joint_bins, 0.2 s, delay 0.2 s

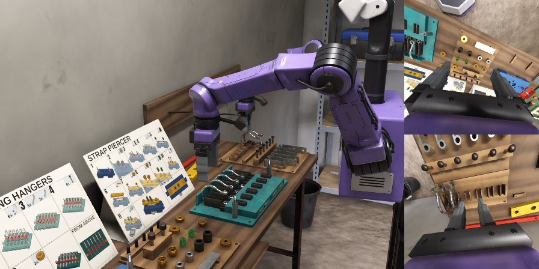R joints 140 42 -3 74 -13 -71 16, 519 -534 117, 0 0 -100, 20 98 0, 30. L joints 163 29 14 103 -10 -82 43, 479 284 261, 0 0 -100, 0 100 0, 94. Torso joints 719. Base. Camera 177 1411 759, 26 -91 -32, -96 -26 -2

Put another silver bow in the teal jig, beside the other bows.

121 130 130 121 130 127 124 81 128 128 128 128 128 128 128 255 128 128 128 128
